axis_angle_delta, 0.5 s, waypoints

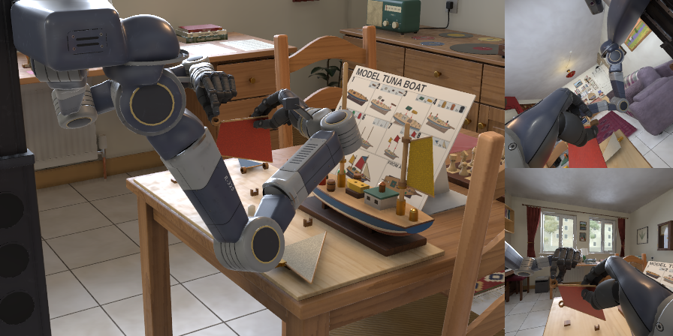R 447 55 241, -37 78 -50, 46 62 63, 0, tips 15 39 124, 23 54 125, 5 53 124, -10 43 56, -22 42 51. L 377 120 249, -21 -74 -65, 16 62 -76, 9, tips 15 -29 124, 15 -64 125, 7 -43 73, -10 -41 65, -21 -39 59. Base. Camera -359 -1230 651, 50 81 -32, 85 -52 -1

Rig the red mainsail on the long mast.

right position: 0.0 0.0 0.0; thumb: 0.1 1.2 -0.4; index: -0.1 -0.6 -0.2; middle: 0.0 -0.6 -0.3; ring: 0.0 -0.1 0.0; little: 0.1 -0.2 0.1
left position: 0.8 2.7 2.4; gripper: 0.9; thumb: 0.0 0.0 0.0; middle: 0.0 0.0 0.0; ring: 0.0 0.1 0.2; little: 0.0 0.0 0.0
base: 0.0 0.0 0.0
